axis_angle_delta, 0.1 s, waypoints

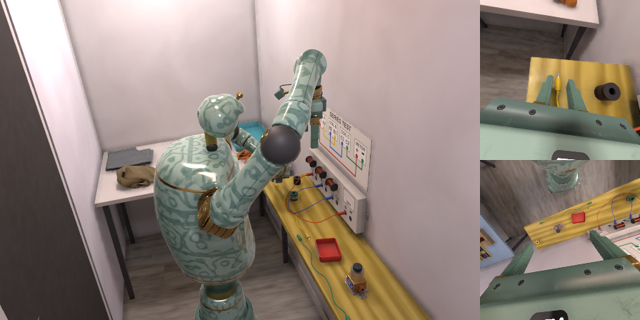R 333 -101 587, 0 0 -100, 0 100 0, 110. L 324 572 46, 0 68 -74, 100 0 0, 27. Base. Camera 80 -1139 1072, 3 89 -46, 99 -8 -8

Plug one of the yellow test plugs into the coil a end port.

right position: 0.0 0.0 0.0; rotation: 0.16 -0.99 0.02 0.2
left position: 0.1 0.1 -1.5; rotation: 0.12 -0.15 -0.98 0.3; gripper: 2.7
base: 0.0 0.0 0.0
